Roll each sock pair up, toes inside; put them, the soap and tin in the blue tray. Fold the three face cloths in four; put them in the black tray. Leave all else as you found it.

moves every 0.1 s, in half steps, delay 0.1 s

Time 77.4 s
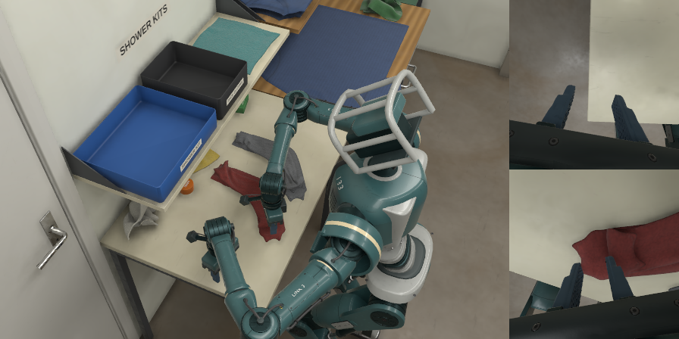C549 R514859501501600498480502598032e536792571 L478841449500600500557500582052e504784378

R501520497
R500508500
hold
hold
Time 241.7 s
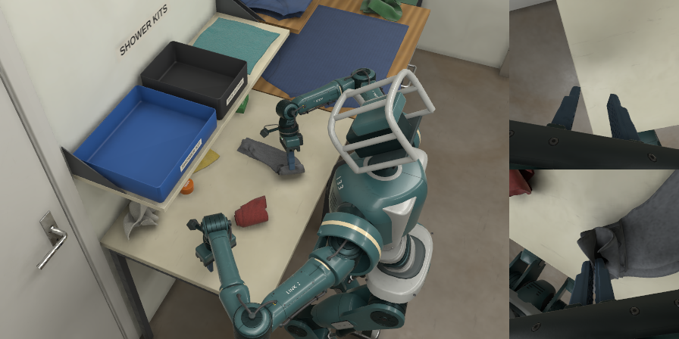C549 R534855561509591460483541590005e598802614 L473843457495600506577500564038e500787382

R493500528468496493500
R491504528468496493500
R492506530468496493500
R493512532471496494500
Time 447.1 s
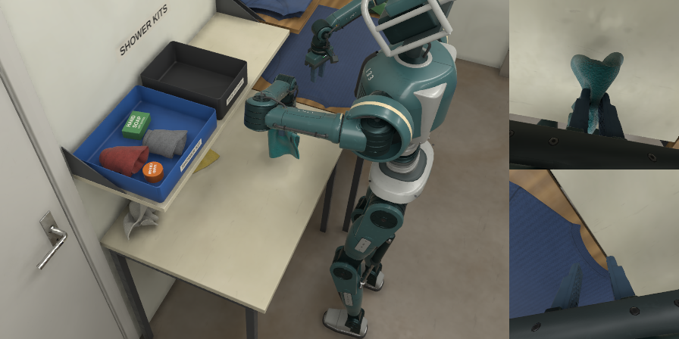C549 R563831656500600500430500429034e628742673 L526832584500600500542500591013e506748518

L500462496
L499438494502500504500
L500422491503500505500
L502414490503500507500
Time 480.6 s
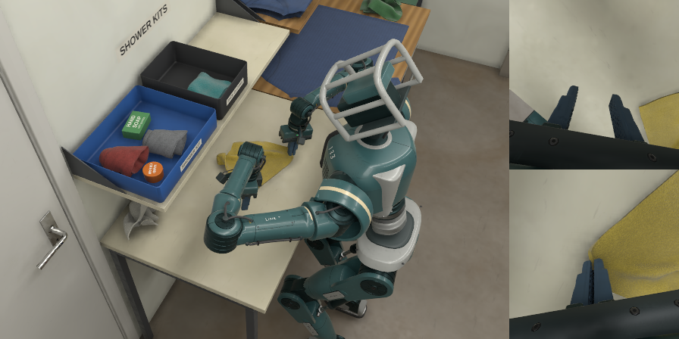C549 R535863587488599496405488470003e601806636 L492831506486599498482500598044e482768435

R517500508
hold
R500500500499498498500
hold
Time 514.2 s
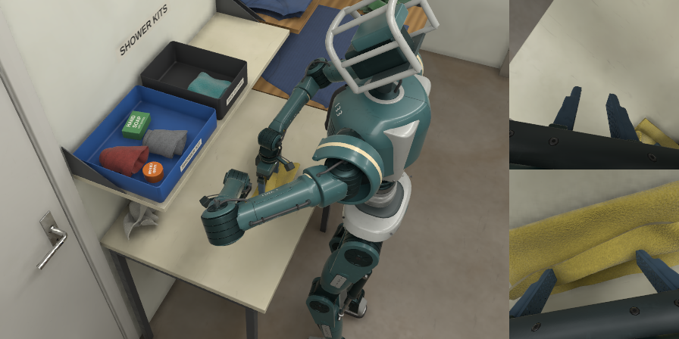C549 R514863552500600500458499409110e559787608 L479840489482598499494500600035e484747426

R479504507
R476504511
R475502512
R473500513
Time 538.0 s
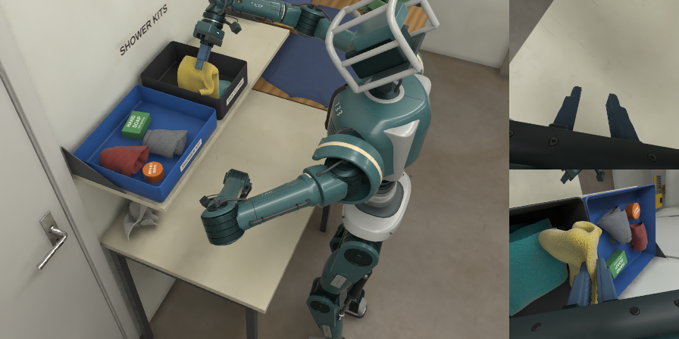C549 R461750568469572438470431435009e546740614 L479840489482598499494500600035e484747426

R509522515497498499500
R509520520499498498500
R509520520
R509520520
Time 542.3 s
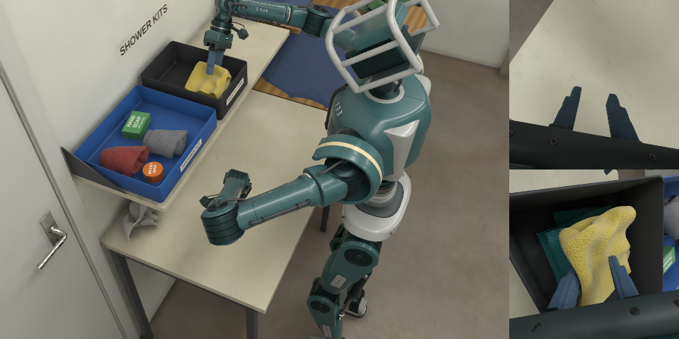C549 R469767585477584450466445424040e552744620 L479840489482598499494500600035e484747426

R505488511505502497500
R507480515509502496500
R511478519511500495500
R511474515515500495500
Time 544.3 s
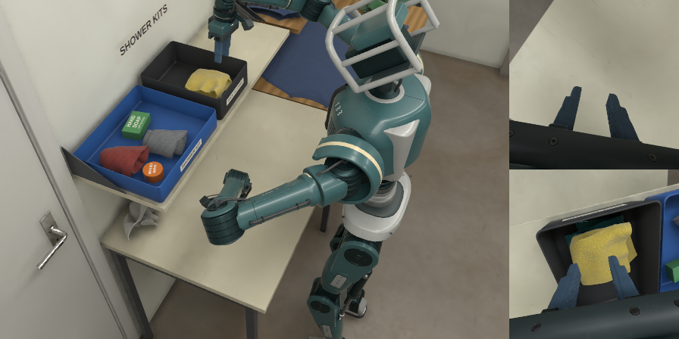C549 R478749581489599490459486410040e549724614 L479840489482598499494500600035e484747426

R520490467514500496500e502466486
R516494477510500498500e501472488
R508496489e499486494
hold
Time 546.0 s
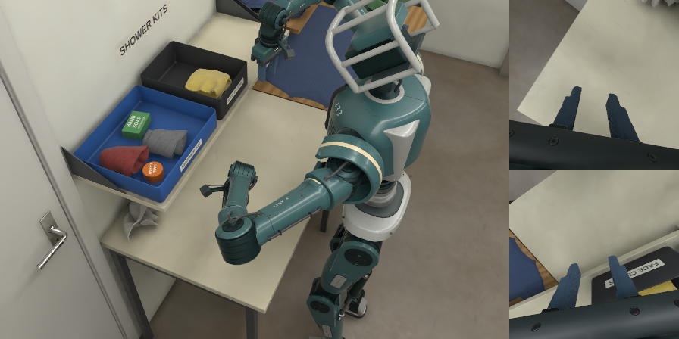C549 R513759570493600506434500425040e564716623 L478819481471596502505500600035e494741410

R546572514502524499500 L495462480501506511500
R536578516500522500500 L494466483501508511500
R528580518500518500500 L492468484501508511500
R522582519500518500500 L491468485501506511500
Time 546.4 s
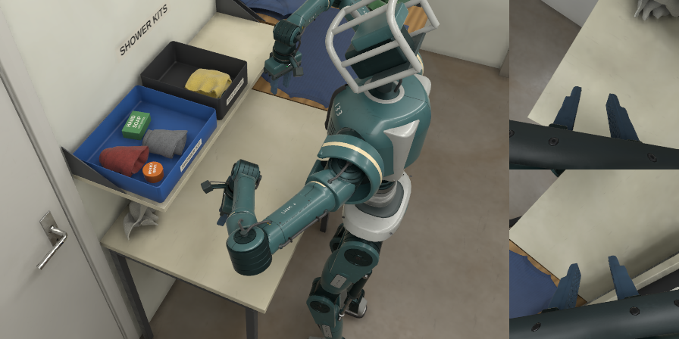C549 R522774572494599508422500438040e570722629 L477811477464593504510500599035e500740403

R519578518500518500500 L491470485502506510500
R516564515500514500500 L494476487502506508500
R511546510500510500500 L496484491501504506500
R505526506 L497492495
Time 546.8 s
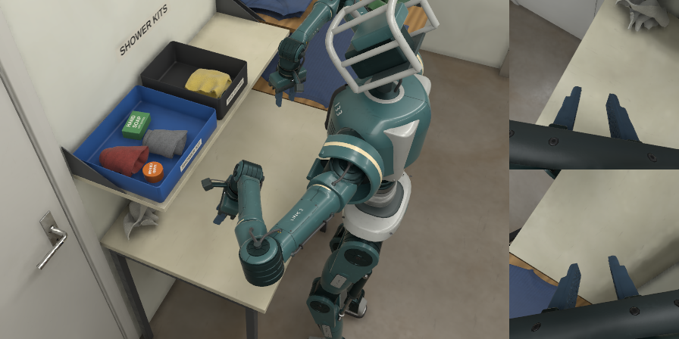C549 R526791576495599509415500448040e573731632 L475805474458590507515499599035e506741397

hold
L500500500
hold
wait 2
R500502500 L500502500
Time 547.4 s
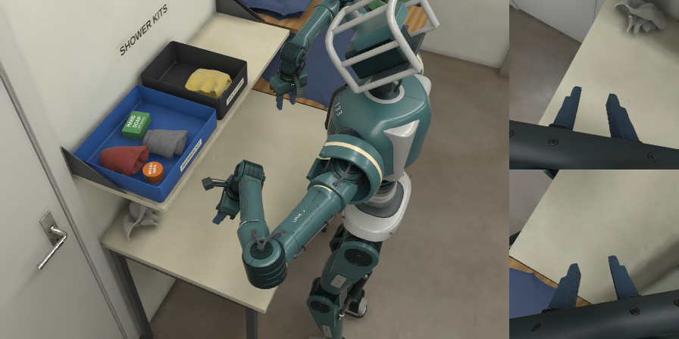C549 R527794577495599509414500450040e574732633 L475804473457590507515500599035e507741396

R500510500e500512500 L500510500e498508501
R500524500e500524500 L500524500e498522501
R500536500e500536500 L500536500e500534500
R500544500e500542500 L500544500e498540501
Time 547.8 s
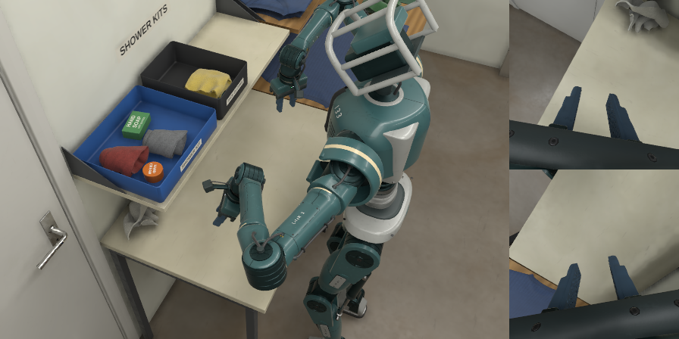C549 R527797577495599509414500450040e574735633 L475808473457590507515500599035e507743396

R500550500e500546500 L500550500e498542501
R500550500e500546500 L500550500e498544501
R500548500e500548500 L498548501e498546501
R500544500e500546500 L500544500e500546500
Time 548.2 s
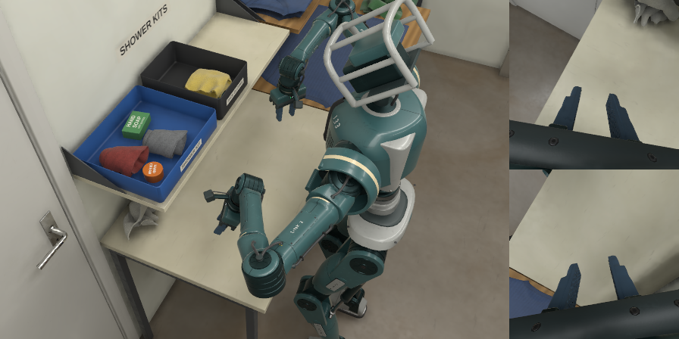C549 R527808577495599509414500450040e574744633 L475818473457590507515500599035e507752397

R500542500e500544500 L500542500e500544500
R500542500e500542500 L500542500e500544500
R502544499e500542500 L500544500e500544500
R500544500e500542500 L500542500e500542500
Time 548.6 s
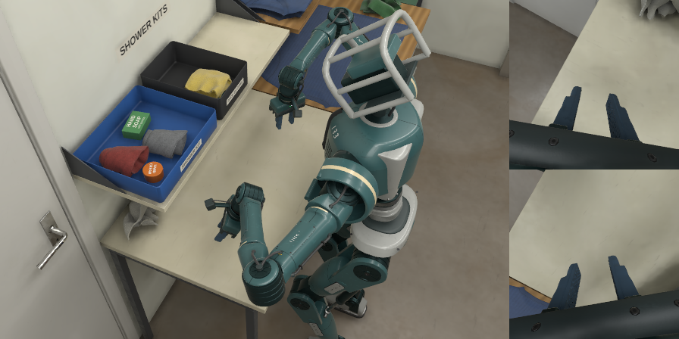C549 R527816577495599509414500450040e574754633 L475826473457590507515500599035e507761397

R500538500e500540500 L500538500e500540500
R500538500e500538500 L500538500e500538500
R500536500e502536499 L500536500e500536500
R500540500e502540499 L500540500e500540500
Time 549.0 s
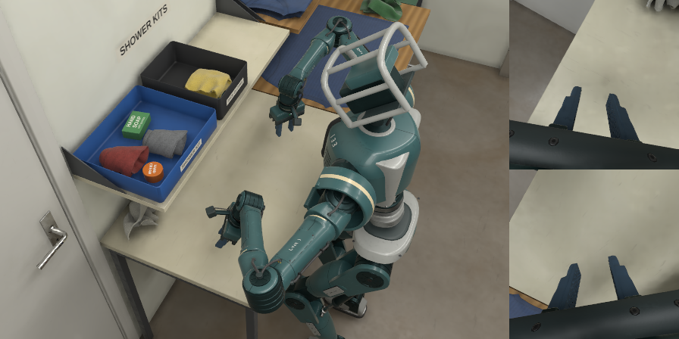C549 R527825577495599509414500450040e574762633 L475835473457590507515500599035e507770397

R500542500e500546500 L500544500e500546500
R500544500e500546500 L500544500e500546500
R500538500e503542501 L500538500e502544499
R500528500e503534501 L500528500e502538499
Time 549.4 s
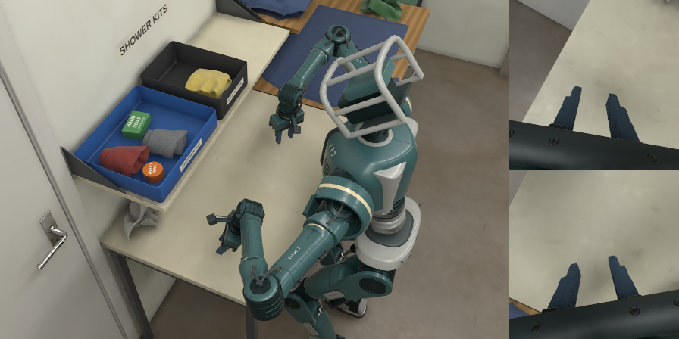C549 R527835577495599509414500450040e574772633 L475845473457590507515500599035e507779397

R500514500 L500514500e502522499
hold
hold
R500502500
hold
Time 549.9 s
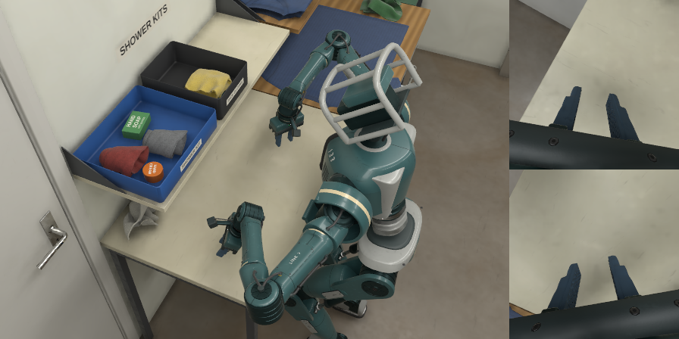C549 R527837577495599509414500450040e574776633 L475847473457590507515500599035e507784396

L500502500
L492504502501502502504
L476506505500506504500
L453510509502508510500
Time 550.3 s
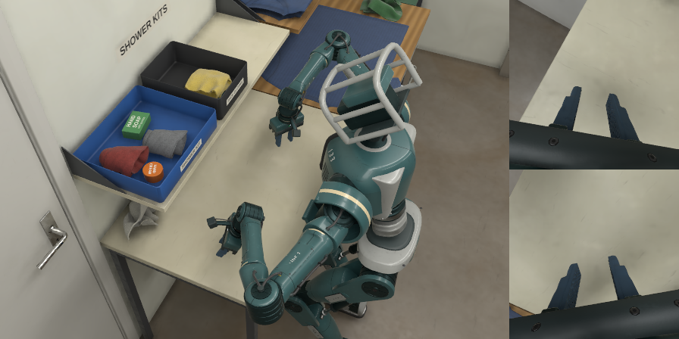C549 R527837577495599509414500450040e574776633 L474848474456590507516500599035e507784396

L431514512504512514500
L420518513505514515500
L416518515506516517500
L416516515504516518500
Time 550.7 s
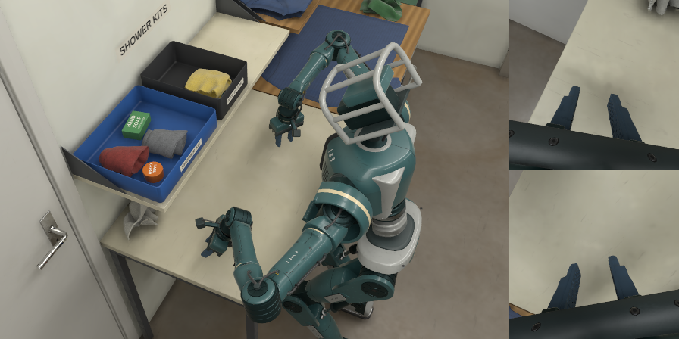C549 R527837577495599509414500450040e574776633 L463850475451586512523500597039e505785398

L417516516504516518500
L418516518505514515500
L418514518506514513500e475494527
L419512520504512509500
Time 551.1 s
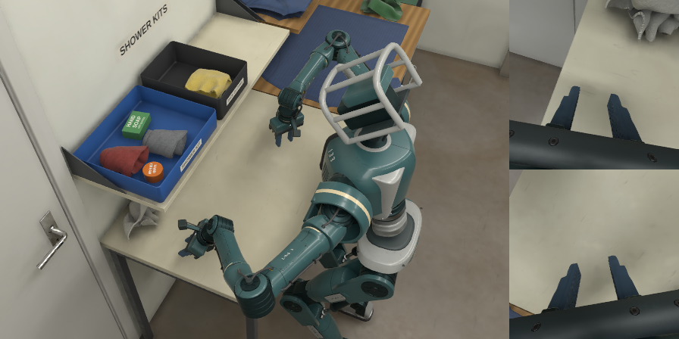C549 R527837577495599509414500450040e574776633 L445854479442579520533500594039e501786402

L419510520503512507500
L420512522503512505500
L420512522503512505500
L430510519503510505500
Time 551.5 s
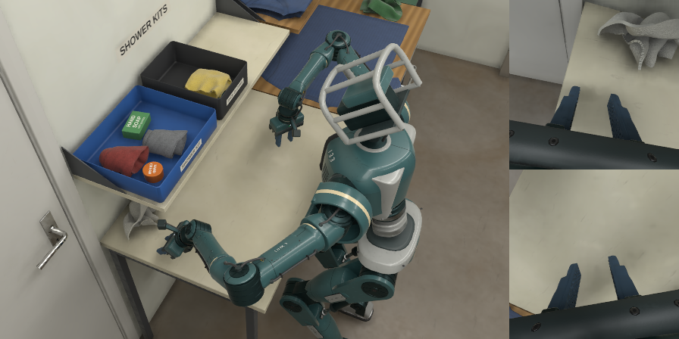C549 R527837577495599509414500450040e574777633 L428856483440575528542500591039e494785409

L445508515503508505500
L465504510
hold
hold
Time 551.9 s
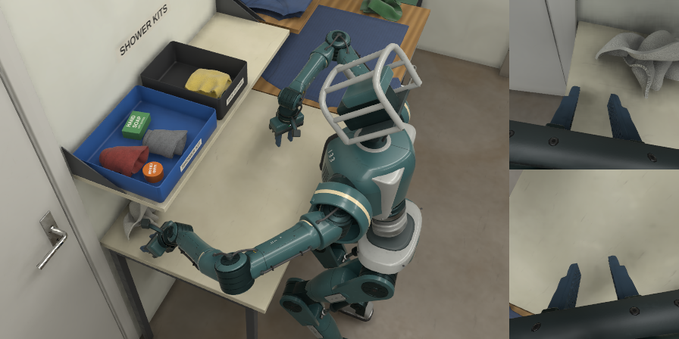C549 R527838577495599509414500450040e574777633 L414859486439572533548500587039e489785416

hold
L493502503498504501496
L484504508495508503500
L475506512489512505500e486506522
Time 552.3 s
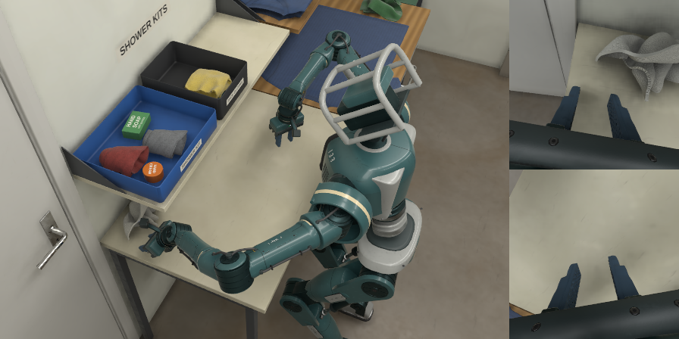C549 R527838577495599509414500450040e574777633 L413858487439572533548501587039e489785417

L470508512487514506500
L467510515485514507500
L466510516485514507500
L465508519487514506500
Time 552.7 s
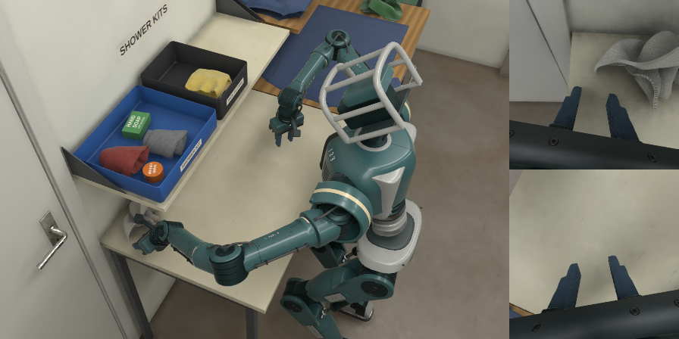C549 R527838577495599509414500450040e574776633 L407860489440573533557511581035e485785423

L463506520491510504500
L464506523495506503500
L468506526
L474504521
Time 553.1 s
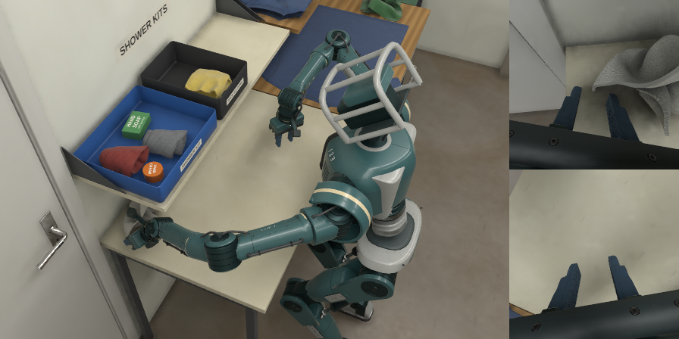C549 R527838577495599509414500450040e574776633 L400862493440573532562518576035e482786433

L483502515
L490502507
hold
hold
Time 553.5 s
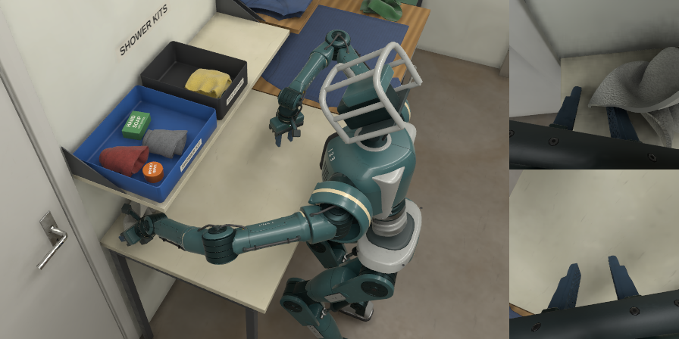C549 R527838577495599509414500450040e574776633 L395863497440573532563518576035e480787438

hold
L492502502
L486502504
L489502505
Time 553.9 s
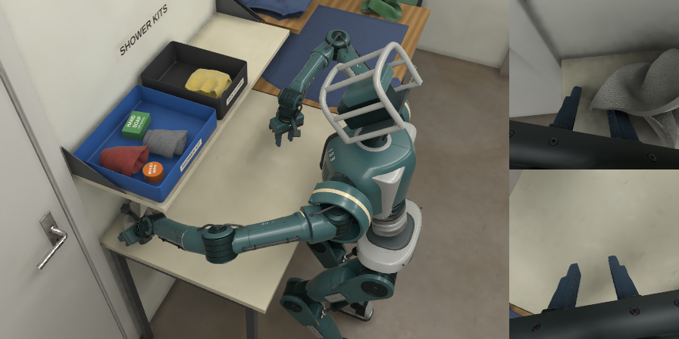C549 R527838577495599509414500450040e574776633 L394863497440573532563518576035e480788439

hold
hold
hold
L500500500500500500496
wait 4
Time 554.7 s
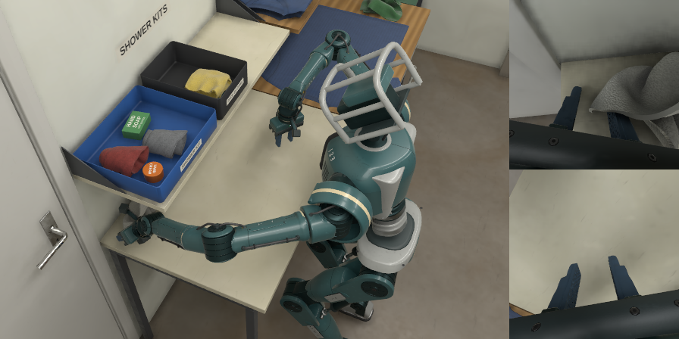C549 R527838577495599509414500450040e574776633 L393863498440573532563518576035e479789440

hold
L500502500500500500496
hold
L500500500500500500496
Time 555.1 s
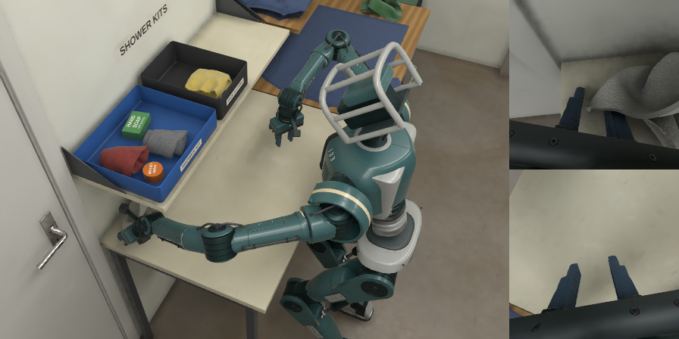C549 R527838577495599509414500450040e574776633 L393863498440573532563518576027e479789440

hold
L500500500500500500496
hold
L500500500500500500496
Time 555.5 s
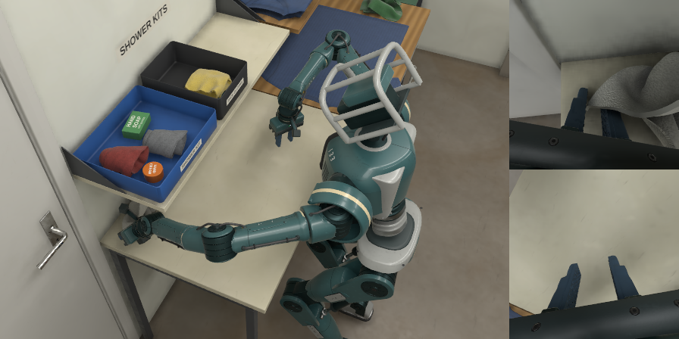C549 R527838577495599509414500450040e574776633 L393863498440573532563518576019e479789440

hold
L500500500500500500496
hold
L499500498500500500497
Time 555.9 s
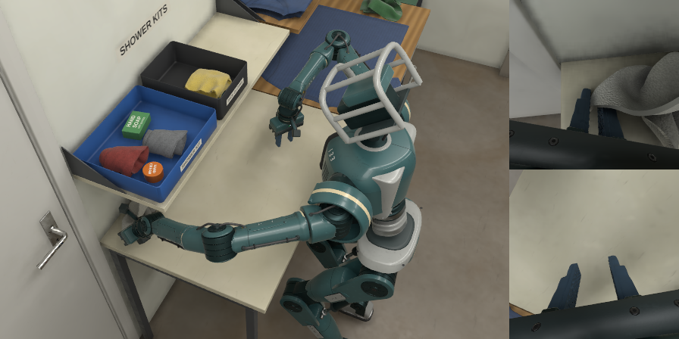C549 R527838577495599509414500450040e574776633 L393863498440573532563518576011e479789440

hold
L500500500500500500497
hold
hold
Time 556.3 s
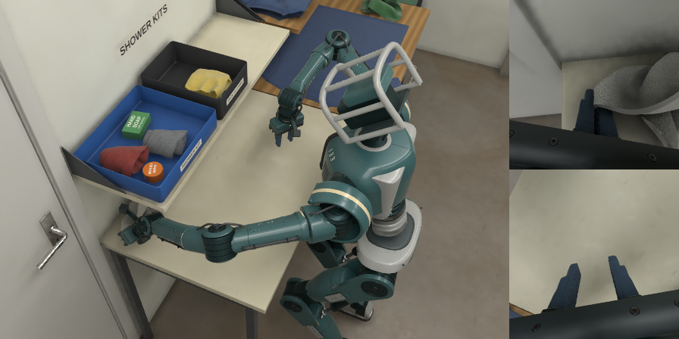C549 R527838577495599509414500450040e574776633 L393863498440573532563518576003e479789440

hold
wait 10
L515492495502500499500
L533484491502498499500
L552474489504498498500
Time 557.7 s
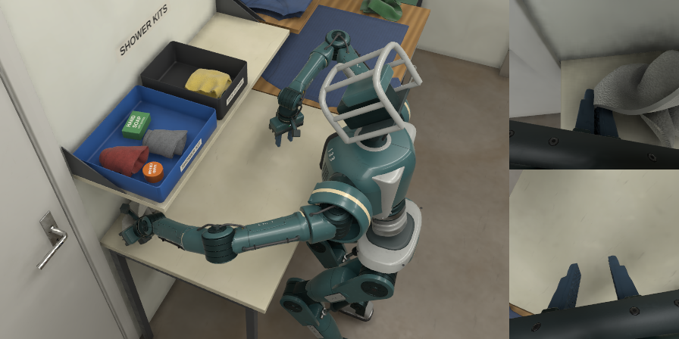C549 R527838577495599509414500450040e574776633 L394863498440573533563518576003e480788439

L566470491504498498500
L573470497503500496500
L578474506501502493500
L581478513500502491500
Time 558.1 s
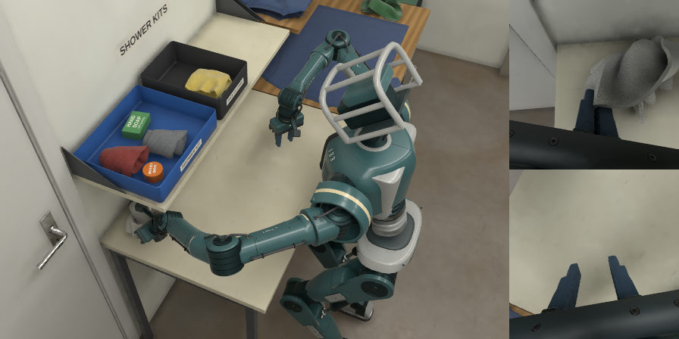C549 R527838577495599509414500450040e574776633 L407857496440573533562515577003e484783427

L583482517500502491500e516498468
L581482517500502491500e514500474
L579482518499504489500
L581480517499504489500
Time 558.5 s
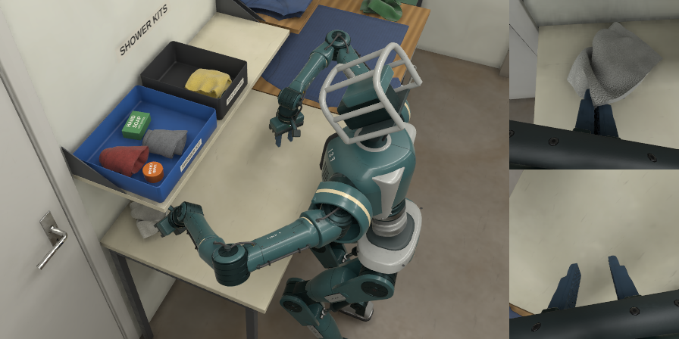C549 R527838577495599509414500450040e574776633 L424852499445576534564512576003e487781420

L581482517500504491500
L579484518498502492500
L580482520498504490500
L579480523497504488500
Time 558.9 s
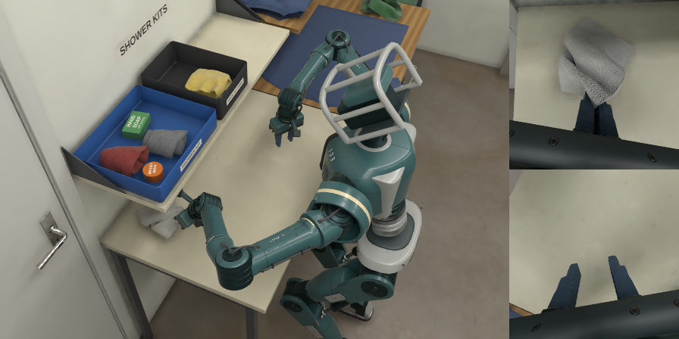C549 R527838577495599509414500450040e574776633 L441848503451580535566508575003e490780416

L577480524494504487500
L576478526491506485500
L577478528489506485500e487470533
L577476528489506485500e486466537
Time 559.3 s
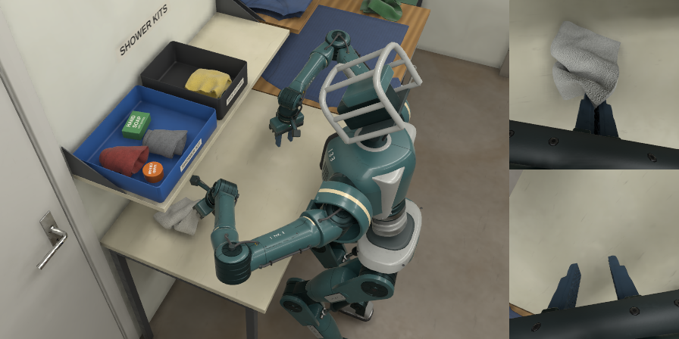C549 R527838577495599509414500450040e574776633 L460843509461586532570505572003e489777418

L575478529488506484500
L575476529490508483500
L575476529488508484500
L575474529488506484500
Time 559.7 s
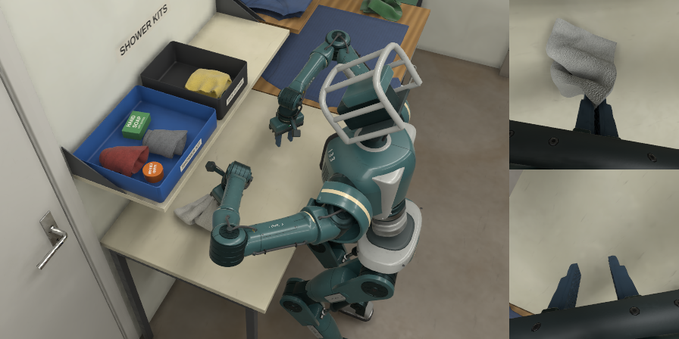C549 R527838577495599509414500450040e574776633 L474839514471592527573503568003e486770427

L573472530488506484500
L572468526485508483500
L568460523481510482500
L562454520477510480500e500462562
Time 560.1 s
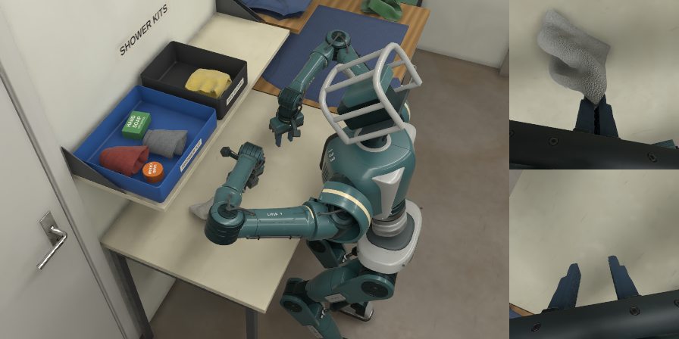C549 R527838577495599509414500450040e574776633 L492832521485597518577500564003e483764438

L556450516475510481500e504462560
L545456512479510483500e505472548
L533468509485508487500e505480535
L517484503e502494519
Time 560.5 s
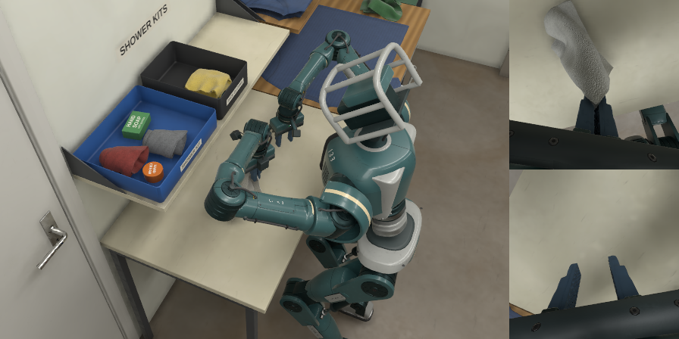C549 R527838577495599509414500450040e574776633 L503822524498600502581500558003e484757450

Le500498504
hold
hold
hold
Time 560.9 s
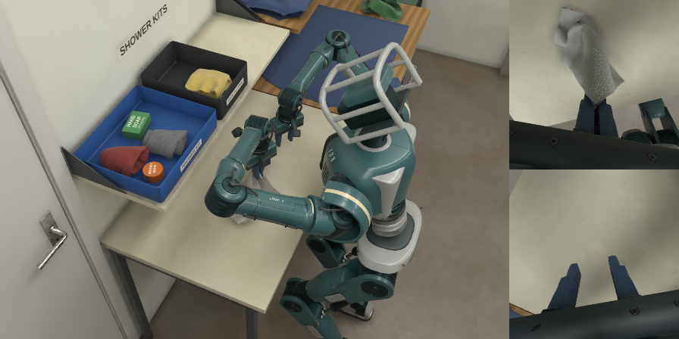C549 R527837577495599509414500450040e574776633 L504821524500600501582500558003e484755452

hold
hold
hold
hold
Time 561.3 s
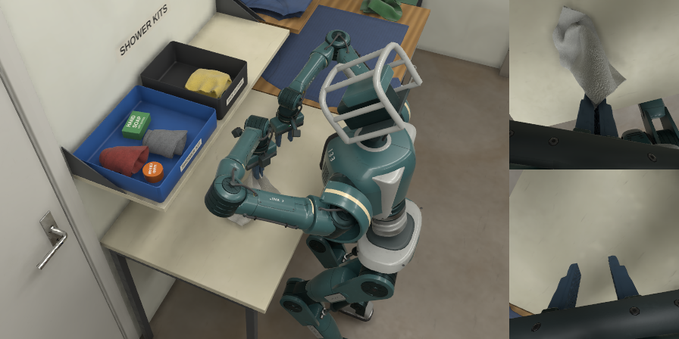C549 R527838577495599509414500450040e574776633 L504821524500600501582500558003e484755452

hold
hold
hold
hold
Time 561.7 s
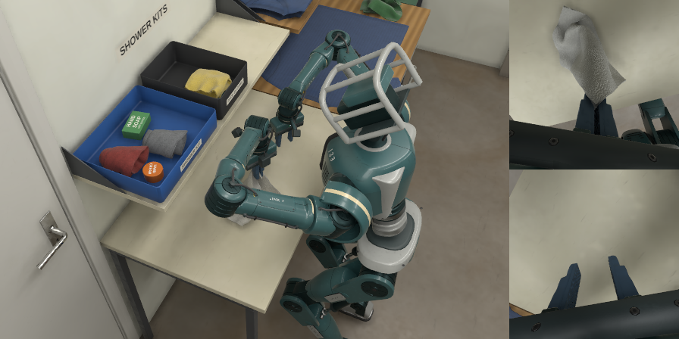C549 R527838577495599509414500450040e574776633 L504821524500600501582500558003e484755452

hold
hold
R500498500 L501498502
R500492500e500492500 L501492502e501492502
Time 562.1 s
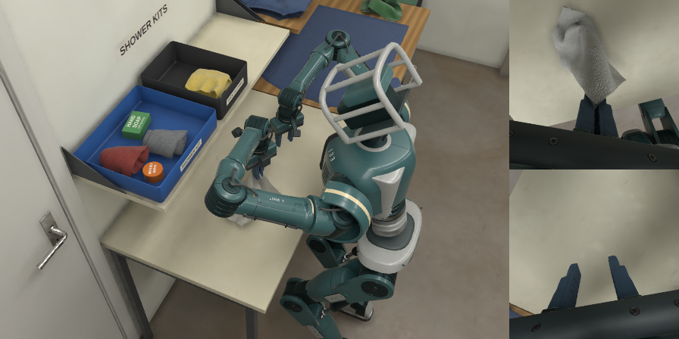C549 R527838577495599509414500450040e574776633 L504821524500600501582500558003e484755452

R500480500e500480500 L500480500e501482502
R500468500e500468500 L500468500e500468500
R500458500e500458500 L500458500e500460500
R500448500e502452499 L500448500e502454499
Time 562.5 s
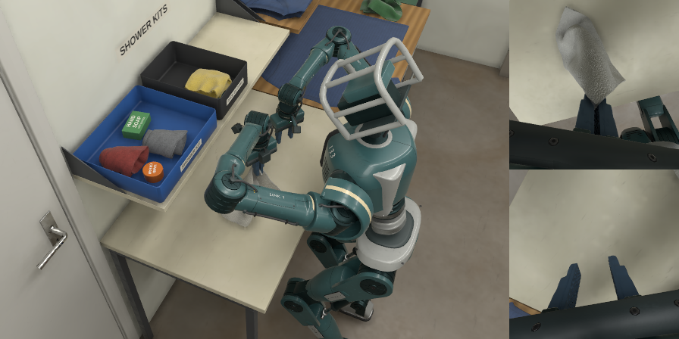C549 R527833577495599509414500450040e574772633 L505817524500600501582500558003e484752452

R500448500e502454499 L500448500e502456499
R500456500e500460500 L500454500e500458500
R500460500e500460500 L500458500e498458501
R500456500e500454500 L500456500e500454500
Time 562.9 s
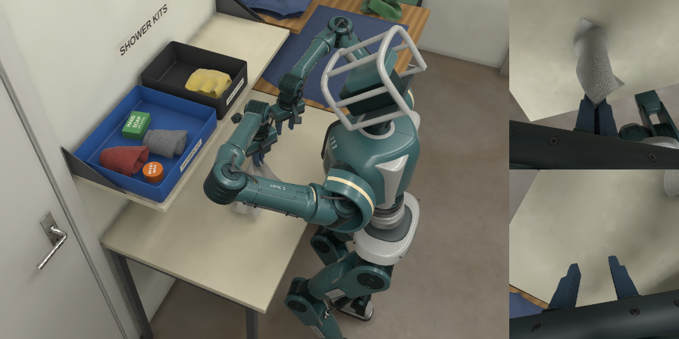C549 R527823577495599509414500450040e574763633 L505806524500600501582500558003e484742452

R500458500e500456500 L500458500e500456500
R500458500e500458500 L500458500e500458500
R500458500e500458500 L500458500e500458500
R500458500e500458500 L500458500e500458500
